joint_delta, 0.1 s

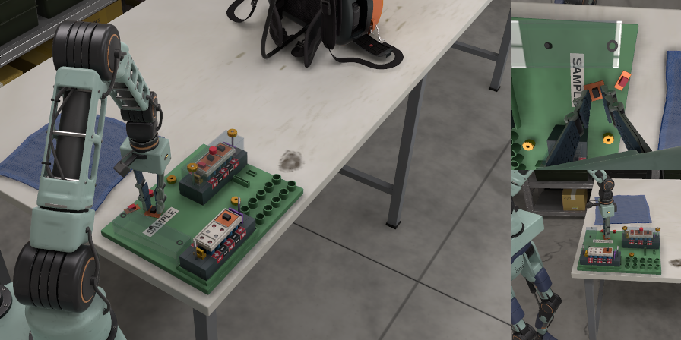R joints -47 39 2 107 -3 34 11, 342 359 906, 1 0 -100, -66 75 -1, 21. Torso joints 423. Base. Camera -101 -791 2066, 40 64 -66, 84 -54 0

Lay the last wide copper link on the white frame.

R499505499500500496502500 B500500500
